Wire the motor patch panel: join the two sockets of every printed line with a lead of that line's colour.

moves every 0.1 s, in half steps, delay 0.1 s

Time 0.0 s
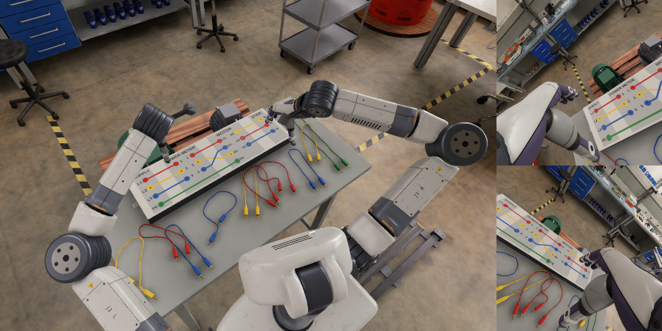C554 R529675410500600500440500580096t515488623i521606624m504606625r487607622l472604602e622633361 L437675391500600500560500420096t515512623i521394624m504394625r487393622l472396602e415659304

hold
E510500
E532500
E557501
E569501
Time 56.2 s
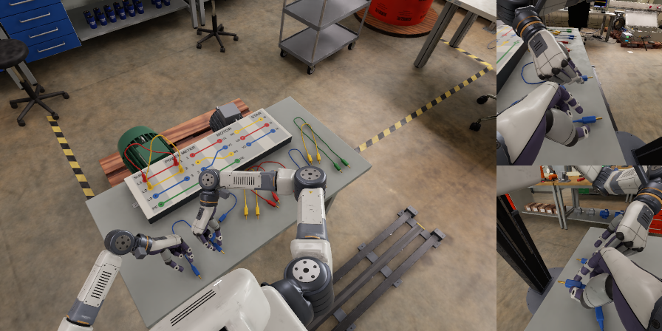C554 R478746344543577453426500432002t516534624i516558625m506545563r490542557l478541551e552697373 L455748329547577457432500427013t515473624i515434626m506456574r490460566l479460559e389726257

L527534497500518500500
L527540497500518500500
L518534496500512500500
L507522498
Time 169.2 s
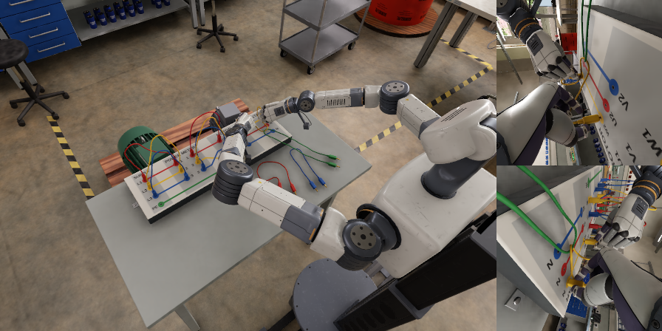C554 R522745494453565560420497441000t513538624i515561627m507544562r490543556l478542551e638687463 L495740475456561565420505441011t514472624i515434626m506457573r490459564l479461559e494667360

Lr500501501
hold
Lt500496501i500506500
L503502500
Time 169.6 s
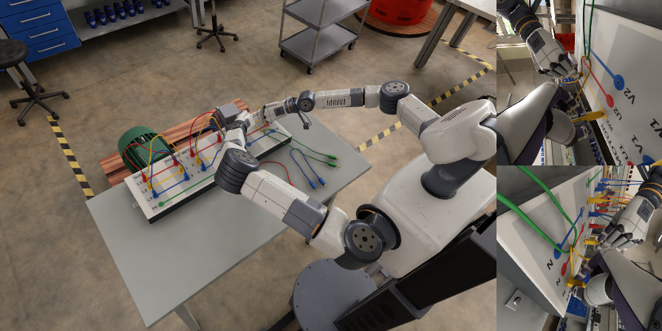C554 R522745494453565560420497441000t513538624i515561627m507544562r490543556l478542551e638687463 L494738475454564562420500441011t514472624i515434626m506457574r490460565l479461559e496663362

L504502498t501496500i501506500
Lt501494500i501506500
Li501506500
Lt500495500i501506500
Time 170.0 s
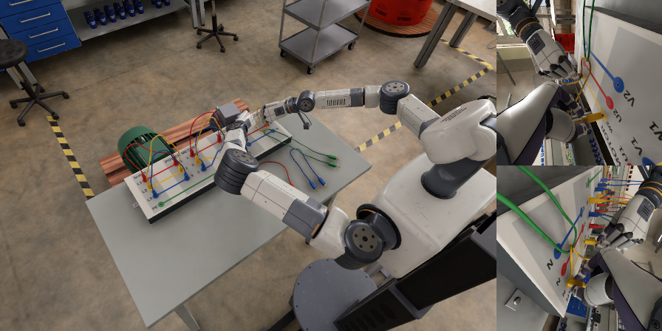C554 R522745494453565560420497441000t513538624i515561627m507544562r490543556l478542551e638687463 L495738475454564562420500441003t515467625i516441626m506457574r490460566l479461559e496663362

Lt500499499i501505499
Lt500494498i500506498m500500499
Lt501488496i501511495m500500497r500500497l500500498
Lt502482494i503516493l501500497
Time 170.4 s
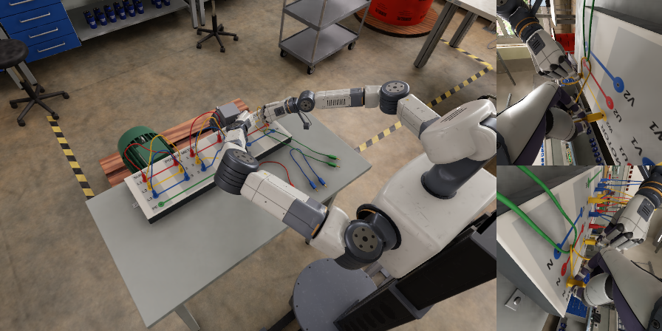C554 R522745494453565560420497441000t513538624i515561627m507544562r490543556l478542551e638687463 L495738475454564562420500441000t515465624i517446626m506457574r490460566l479461559e496663362

L499502502m500500497r500500497
L498506503m500500497r500500497l501499497
L495514504t501484494m500500497
L493520503m500500497r500500497l500500498
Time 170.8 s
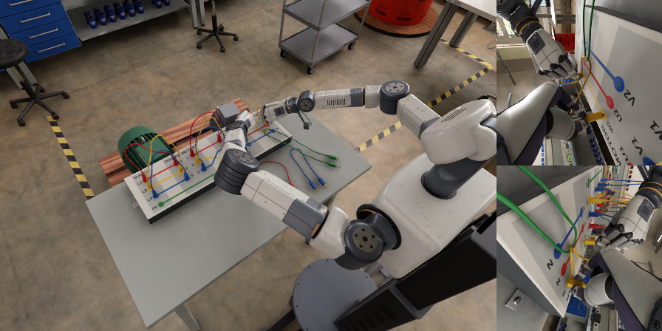C554 R522745494453565560420497441000t513538624i515561627m507544562r490543556l478542551e638687463 L495738475454564562420500441000t516463624i519447625m506456570r490460562l479461556e496664362

L494526501m500500497r500500497l500500498
L494534498
L494540498m500500497r500499498l500499498
L491548499
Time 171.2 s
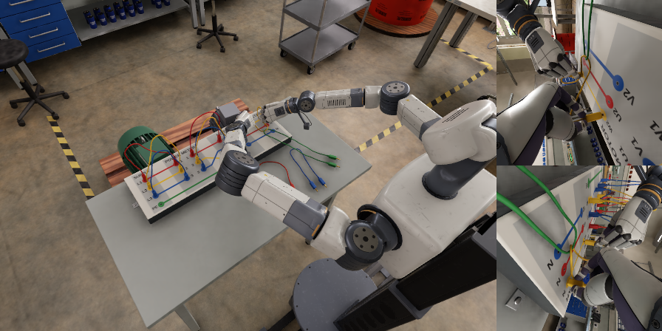C554 R522744494453565560420497441000t513538624i515561627m507544562r490543556l478542551e638687463 L494738475454563563419501441000t514463624i519447625m506456567r490460559l479460553e496666362

L490554497
L490560497m500499498r499499499l500499499
L487564498
Lt504484495i501513495
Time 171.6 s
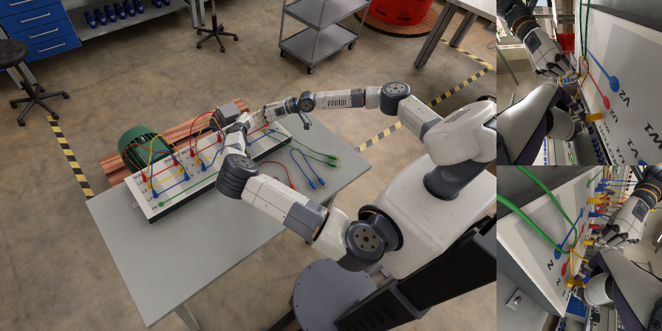C554 R523744494453565560420497441000t513538624i515561627m507544562r490543556l478542551e638687463 L494740475454562564419502441000t513464624i518448625m506456564r490459557l478459552e495668362

Lt503489497i500508497r500499500
L487556501t503491498i500506498m500500502r500500501l501500501
Li501506498m500500503r500500502l501501502
L487550501m500501504r500501503l501501503
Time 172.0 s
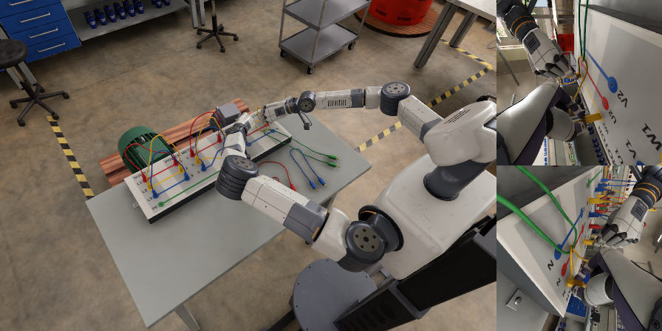C554 R523744494453565560420497441000t513538624i515561627m507544562r490543556l478542551e638687463 L495740475455562564419502441000t511465624i516447625m506455563r490458557l478459551e495669362

L490522503
R495502504 L494506505t511490498i502512496l500500501
L496492505t510489498i502513496r500499499
Rt503512496i503482494 L500482503t507491498i502510497m500500499l500500499
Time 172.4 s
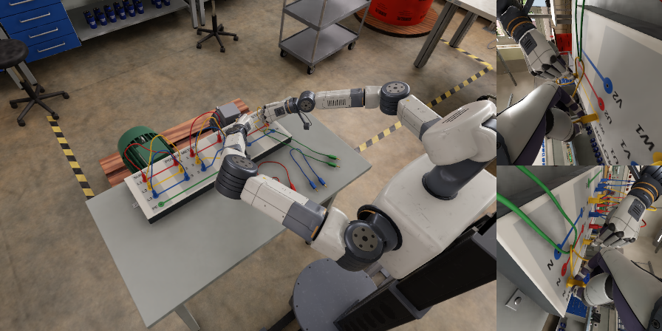C554 R522744494453565560420497441000t513538624i515561627m507544562r490543556l478542551e638687463 L495742475454563563419500441000t506464624i516444626m506456567r490459560l479460554e495668362

Rt502506498i502487496m500500502r500499502l500499501 L500482503t500497499i500503499r500500499l501500500
Rt502497500i501498498m500499505r500499503l501498503 Lt496500499i499498500m500500501r500501501
Rt501490500i500505498m500499509r500498508l501498507 Lt494503499i499495500m500500501l500500501
R499502502t501490501i499506499m500499506r500498507 Lt496506499i499493500
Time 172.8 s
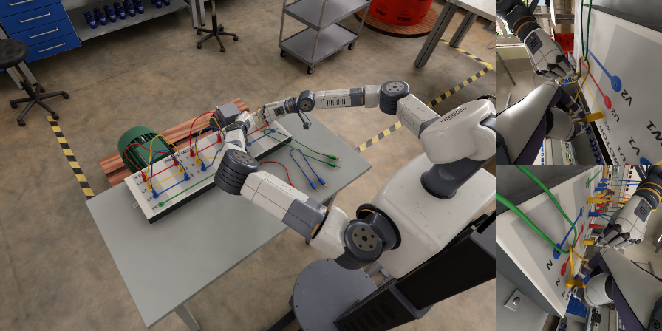C554 R522744494453565560420497441001t514537624i515561627m507544564r490542558l478541552e638687463 L494739475454564562420500441000t509464624i516445626m506456567r490459559l479459554e496664362

Ri499506499 Lt503509501i499489500m500500502r500500502l500500502
Rt500497500i499503500m500500502r500499503l500500502 Lt506506501i499492500m500500505r500501504l501502503
Ri500501500 Lt507504501m500500505r500501505
Ri500499501m500500502 Lt505501500m500501503r500501503l500501503
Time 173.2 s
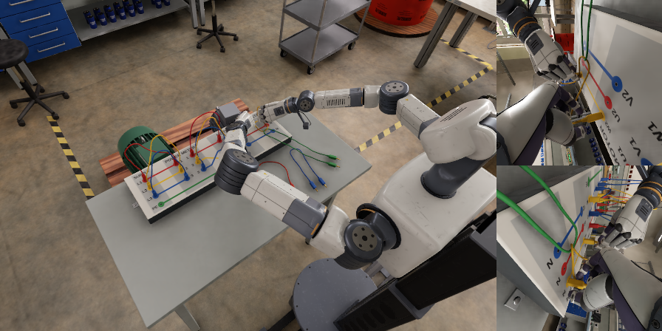C554 R522745495453565560420497441013t515527625i515567625m507543571r490540565l479539559e638687463 L495739475454564562420500441011t509472624i515435626m506456570r490459562l479460556e496664362

Ri500499500m499500502 Lm500500502r500500502
R501500498 L501500498
R506496492m500501502 L506498492t501500500
R512492487 L512494484m500500501
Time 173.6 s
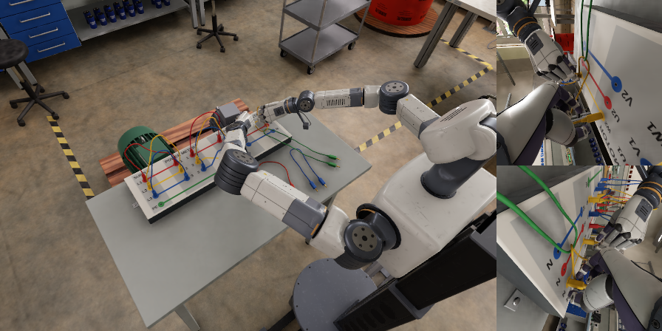C554 R522745495453565560420497441013t515527624i515567625m506543573r490540566l479539559e638687463 L495739475454564562420500441013t514473624i515433626m506457573r490460565l478461559e496664362

R518488478e506442509 L515488476
R521486474e510440510 L518484471
R525486472e524466508 L519484470
R529486469e544508507 L521484468498500499500
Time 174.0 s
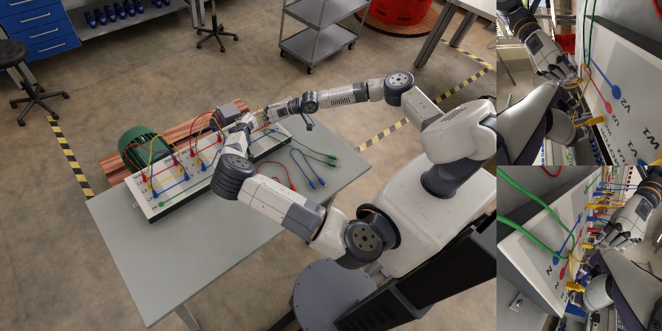C554 R525742490453565560420497440013t515527624i515567625m507544574r490540566l479539559e640677464 L498737470454564562420500441013t515473624i515433626m506457574r490460566l478461559e493663357

R546470467e570528509 L535476459496498495500
R565454468e593516508 L551470446493496493500
R580442481e590486505 L565472451488496486500
R584438496 L573480464482494477500
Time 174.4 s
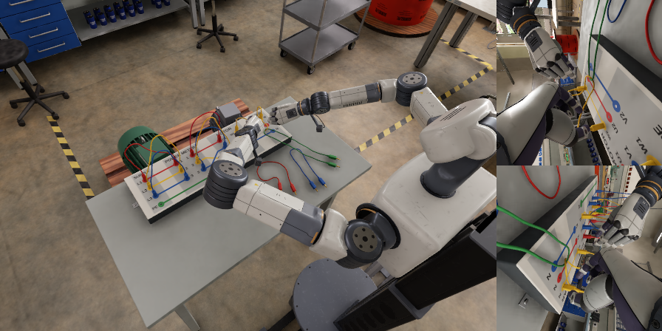C554 R535736484453565560419497441013t515527624i515567625m507544574r490540566l479539559e654679466 L505732461455567560420501439013t515473624i515433626m506457574r490460566l478461559e489659349

R588438512 L578488475478492472500
R592444519498498499500 L578494480477490471500
R592448522498494499500e591468479 L579494483477490471500
R597452523498490496500 L580494481477490471500
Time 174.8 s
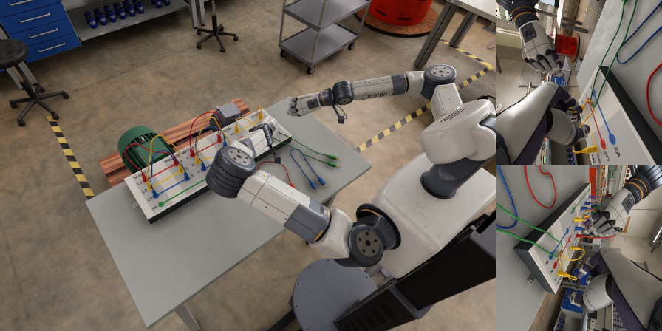C554 R554723485453565559420497440013t515527624i515567625m507544574r490540566l479539559e674669465 L522729454466582547425507435013t515473624i515433626m506457574r490460566l478461559e494647352

R601458524498484496500 L581494480475490470500
R602462526498482496500 L583492481477490471500
R595468526498482496500 L573494484479490475500e584430548
R584470524498482496500 L564496482480492476500e568450536
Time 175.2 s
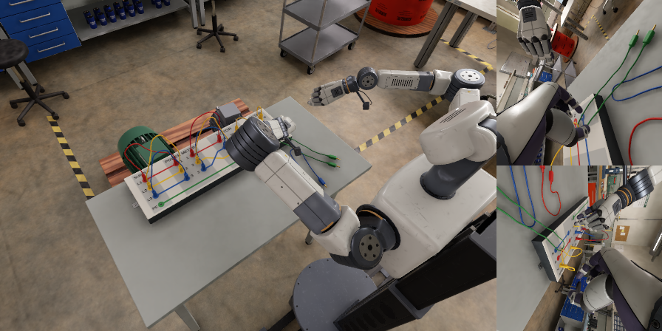C554 R573714489450567555425498434013t515527624i515567625m507544574r490540566l479539559e694671459 L538728449481593531431510428013t515473624i515433626m506457574r490460566l478461559e507632361

R581470521498484496500 L564496482479492475500e548470525
R579470520500484497500 L570498481478492472500e541482522
R569474520500488497500 L574500482477490471500e538488525
R547486514500492497500 L572504485477490471500e527500524
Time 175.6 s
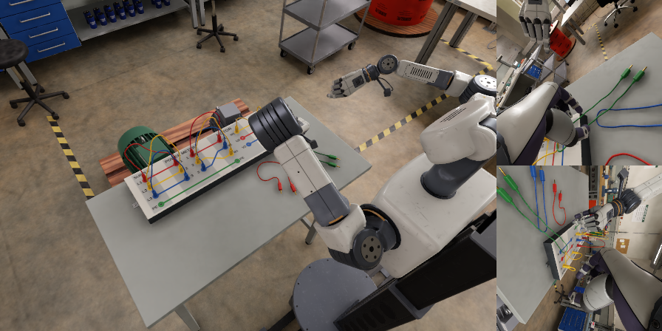C554 R594707494444569547435499424013t515527624i515567625m507544574r490540566l479539559e706672452 L556728444500599514438511422013t515473624i515433626m506457574r490460566l478461559e519624367

R526492509498496499500 L565516488475490470500e513518527
R508498503498498499500 L552530493476490468500e499536529
L541540498478490469500e489550529
L540544499477490471500e483562530
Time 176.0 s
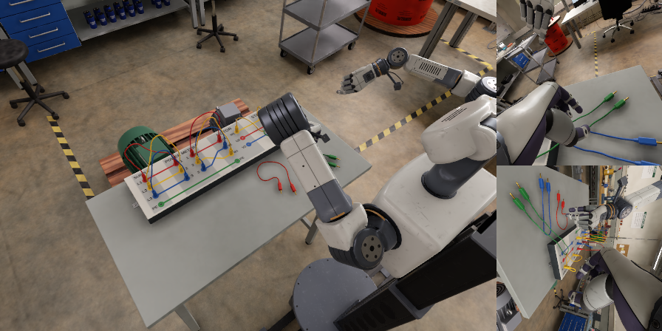C554 R601705495443569544438499421013t515527624i515567625m507544574r490540566l479539559e708671450 L571731441522598497447509416013t515473624i515433626m506457574r490460566l478461559e523627373

L540546499477490471500e480568528
L540548499477490471500e477576525
L537546500478490472500e480576520
L534544500480490473500e483576517
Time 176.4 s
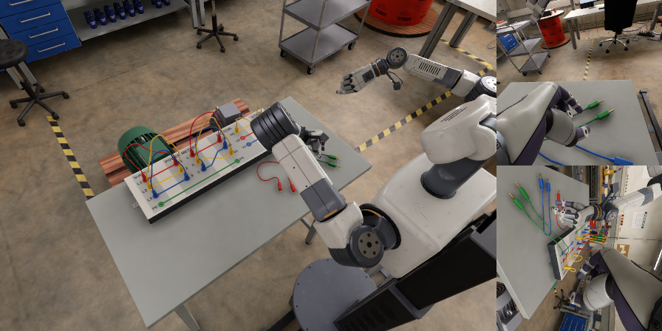C554 R601705495443570544438499421013t515527624i515567625m507544574r490540566l479539559e708671450 L580740440543589483454505411013t515473624i515433626m506457574r490460566l478461559e519641379

L529536501484492478500e486566512
L520524500491494486500
L511512498496498492500
hold
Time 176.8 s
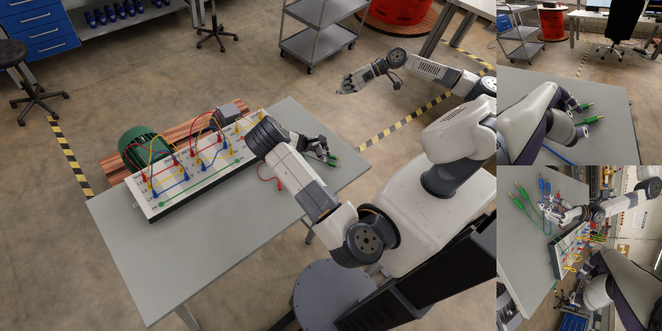C554 R601705495443570544438499421013t515527624i515567625m507544574r490540566l479539559e708671451 L587748440558578475460500408013t515473624i515433626m506457574r490460566l478461559e516655382

L500500500
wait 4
L500498500
hold
hold
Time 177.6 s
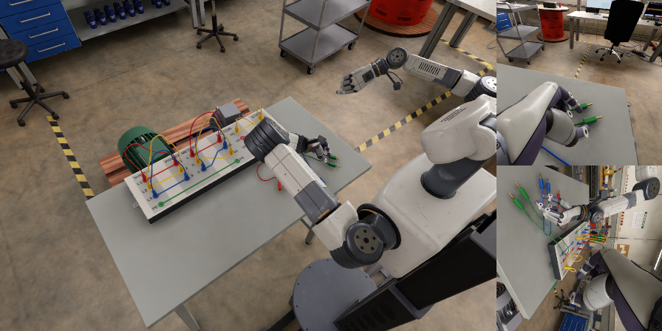C554 R601705495443570544438499421013t515527624i515567625m507544574r490540566l479539559e708671451 L588748440559577475460500408013t515473624i515433626m506457574r490460566l478461559e516656382

hold
L512512501498498499500
L523526502e498536506
L526538502500498500500e495554506
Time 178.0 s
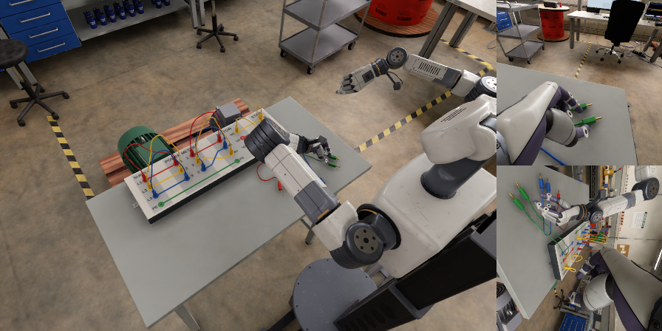C554 R601705495443570544438499421013t515527624i515567625m507544574r490540566l479539559e708671451 L589750440559576475461500408013t515473624i515433626m506457574r490460566l478461559e516657383

L522542501500498500500e496552505
L516534499e501540506
L508520499500498500500
hold
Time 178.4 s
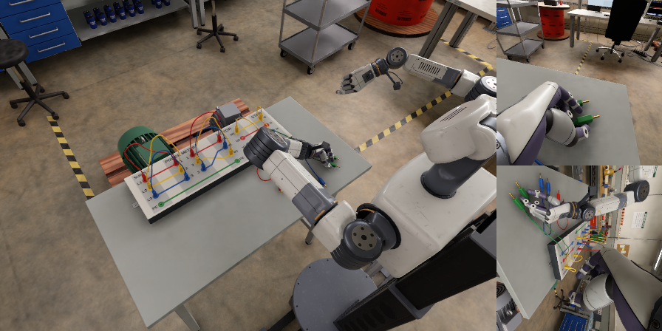C554 R601705495443570544438499421013t515527624i515567625m507544574r490540566l479539559e708671451 L593757440560576475462500408013t515473624i515433626m506457574r490460566l478461559e516666384

hold
L500502500
L500502500t500491500i501506500
hold
Lt500496500i501506500
